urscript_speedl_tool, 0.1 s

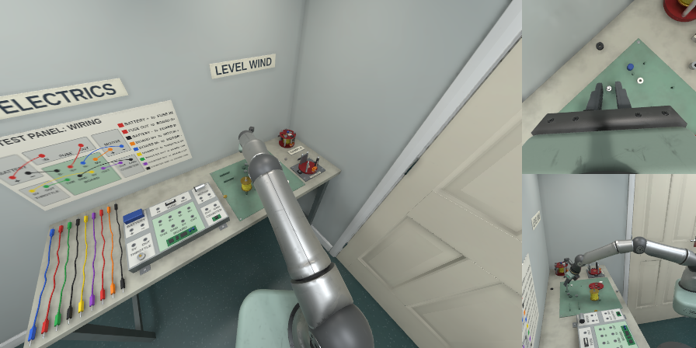R -56 651 813, 5 84 55, 100 0 -10, 22. Head 2 45. Camera 720, 0 71 70, 100 0 0

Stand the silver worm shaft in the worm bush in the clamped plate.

speedl(in_tool([0.000, 0.000, 0.000, 0.00, 0.00, 0.00]), a=5)
rq_move(254)
set_head([0.00, 0.00])
